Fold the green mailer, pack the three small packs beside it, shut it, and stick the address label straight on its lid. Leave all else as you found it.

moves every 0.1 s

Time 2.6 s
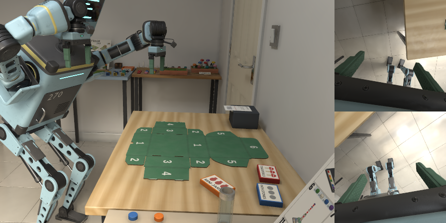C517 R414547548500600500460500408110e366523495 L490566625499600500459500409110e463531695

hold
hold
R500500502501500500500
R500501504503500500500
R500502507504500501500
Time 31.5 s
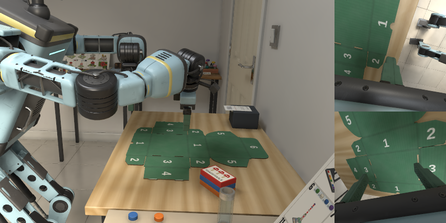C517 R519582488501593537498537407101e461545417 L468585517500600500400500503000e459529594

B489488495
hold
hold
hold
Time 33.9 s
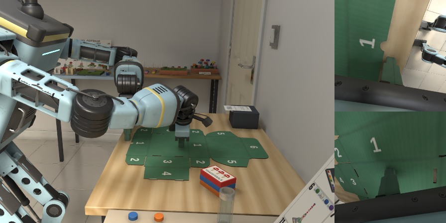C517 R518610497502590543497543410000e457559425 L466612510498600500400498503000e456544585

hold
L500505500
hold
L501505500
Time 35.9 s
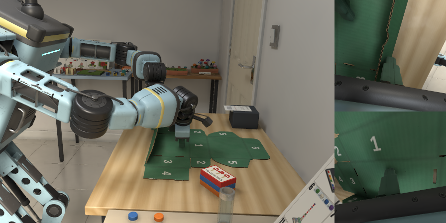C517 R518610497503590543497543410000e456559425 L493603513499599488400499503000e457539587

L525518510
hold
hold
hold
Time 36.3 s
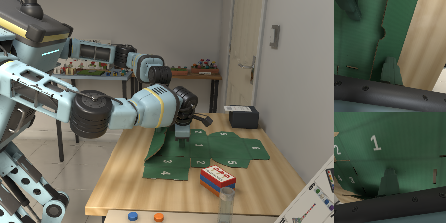C517 R518610497503590543497543410000e456560425 L496606514499599485400499504000e456542588

L505505505
L505505505
hold
hold
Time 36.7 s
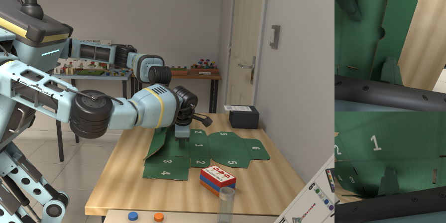C517 R518610497503590543497543410000e456560425 L496606514499599485400500504000e456542588

hold
hold
hold
hold
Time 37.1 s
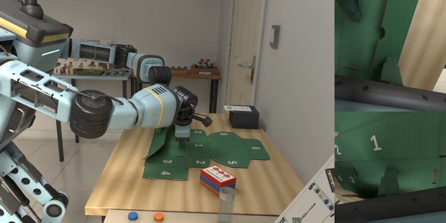C517 R518610497503590543497543410000e456560425 L496606514499599485400500504000e456542588

L486491506503498498500
L467481509506496496500
L463488520506486494500
L471501533505475493500e488493533
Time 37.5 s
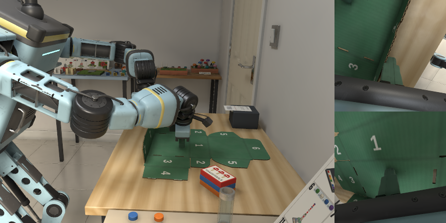C517 R518610497503590543497543410000e457560425 L484601521508599493401507489000e454539595

L485510541503468496500e486499532
L498513542501465499500e486504528
L509512537498464498500
L518507530495465495500
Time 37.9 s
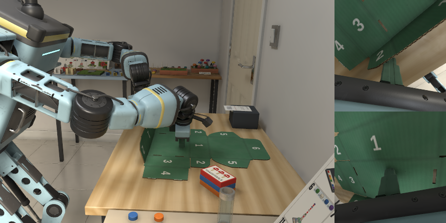C517 R518610497503590543497543410000e456560425 L484606538515599499421511440000e448540608

L527500516493467490500
L533494502492468487500
L532490487491468495500
L527491477488469505500e514502475
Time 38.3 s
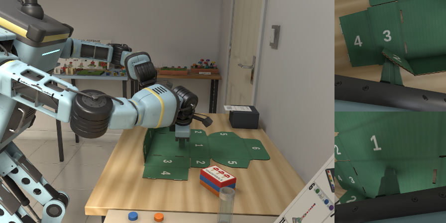C517 R518610497503590543497543410000e456559425 L497603537525597497460507409000e448543609

L519496468485470510500e513505474
L508501462483473510500e509511477
L489510459485483507500
L476515460488492503500
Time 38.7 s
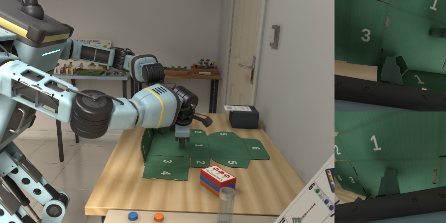C517 R518610497503590543497543410000e456560425 L497605520516597482492483402000e452547599

L480512474
L496503492
L519491511506500501500
L537481524511500503500
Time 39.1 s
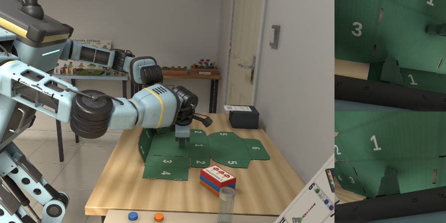C517 R518610497503590543497543410000e456560425 L499604519515598485494485401000e452549596

L541477529514501506500
L539480533514501508500
L540487539509501508500e508481481
L541498543503500507500e505489485
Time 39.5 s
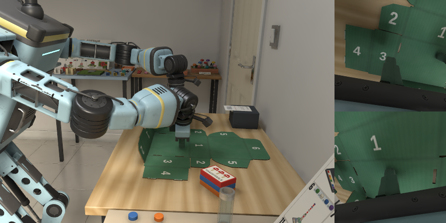C517 R518610497503590543497543410000e456559425 L517597534504600500493500400000e457540587

L541510539501500501500
L539521529501500495500
L533531519501500493500
L524536512501500493500
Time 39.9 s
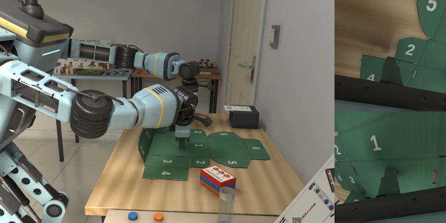C517 R518610497503590543497543410000e456560425 L532607546509600500493501400000e458542580

L513529505501500495500
L505517501
hold
hold
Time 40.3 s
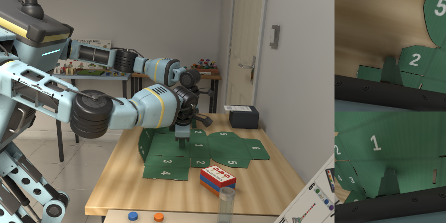C517 R518610497503590543497543410000e456560425 L534612546512599501493502400000e458546577

hold
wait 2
L501503500
hold
hold
